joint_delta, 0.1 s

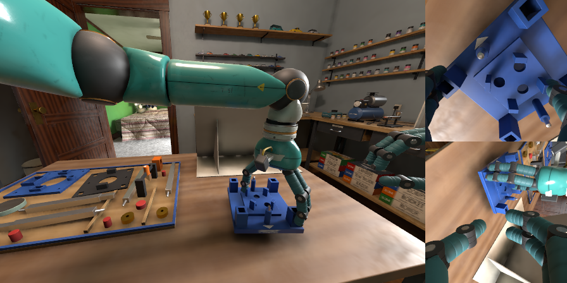R joints 57 65 -45 84 -53 65 107, 516 -187 159, 3 81 -59, 2 59 81, 22, tips 0 -20 146, 12 19 146, -12 19 146. L joints 85 25 -70 77 -103 87 132, 495 -2 63, 0 0 -100, 43 90 0, 113, tips 0 65 147, 12 -64 147, -12 -66 147. Torso joints 470. Base. Head 19 17. Camera 196 31 285, 90 32 -30, 33 -94 0

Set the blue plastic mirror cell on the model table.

R499500500500500500500499t500500499i500500500m500500500 L503498498502498505505485t500463500i500530502m500532502 B500500500
